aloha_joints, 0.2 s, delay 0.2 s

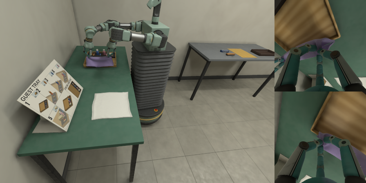R joints 90 13 -91 61 -130 98 26, 664 -83 122, 21 -2 -98, -97 11 -21, 8, tips 0 -1 144, 15 10 144, -14 9 144. L joints 99 5 -102 105 -124 92 -113, 450 -59 124, 21 -3 -98, -97 11 -21, 10, tips 0 -2 144, 16 -10 144, -15 -11 145. Torso joints 340. Base. Camera 559 1233 715, -25 -73 -64, -96 27 7
[1.735, 0.091, -1.783, 1.828, -2.160, 1.609, -1.980, 0.07, 0.000, -0.002, 0.144, 0.016, -0.010, 0.144, -0.015, -0.011, 0.145, 1.566, 0.218, -1.588, 1.068, -2.268, 1.718, 0.453, 0.06, 0.000, -0.001, 0.144, 0.015, 0.010, 0.144, -0.014, 0.009, 0.144, 0.340, 0.000, 0.000, 0.000]

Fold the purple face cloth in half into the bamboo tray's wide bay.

[1.675, -0.066, -1.807, 1.681, -2.184, 1.587, -1.949, 0.00, 0.000, -0.010, 0.139, 0.006, -0.004, 0.139, -0.003, -0.002, 0.138, 1.517, 0.355, -1.592, 1.173, -2.279, 1.664, 0.461, 0.00, 0.000, 0.008, 0.139, 0.004, 0.003, 0.138, -0.005, 0.003, 0.139, 0.340, 0.000, 0.000, 0.000]
